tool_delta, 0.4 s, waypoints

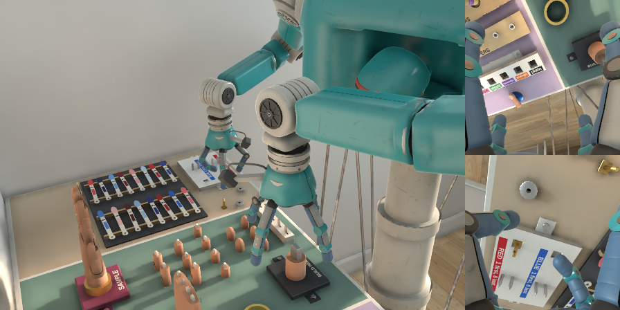R -46 615 1066, 3 100 -1, -100 3 0, 48, tips 0 -37 118, 92 0 112, 0 25 111, -95 0 110. L 66 455 584, 0 100 0, -72 0 69, 126, tips 0 73 123, 73 0 123, 0 -73 123, -73 0 123. Base. Camera 666, -2 47 88, 100 4 0

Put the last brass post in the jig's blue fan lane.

R519501504499500479477t500514493i504500496m500490500r498500499 L500500500
